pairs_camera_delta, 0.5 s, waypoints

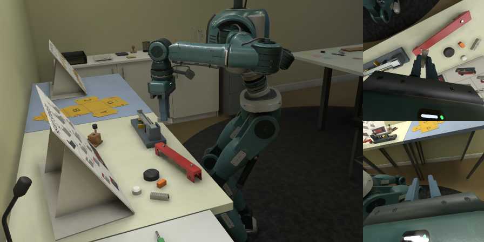R 258 -328 1868, -74 63 -24, -52 -30 80, 25. L -52 -17 1051, 4 93 37, -27 37 -89, 12. Base. Camera 524, -4 -93 -37

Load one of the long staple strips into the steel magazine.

R: position x=+0 y=+0 z=+0 | L: position x=-76 y=-65 z=+174 rotation rx=+2.0 ry=+30.1 rz=+12.2 grip=-3 | base forward=+0 left=+0 turn_left=+0.0
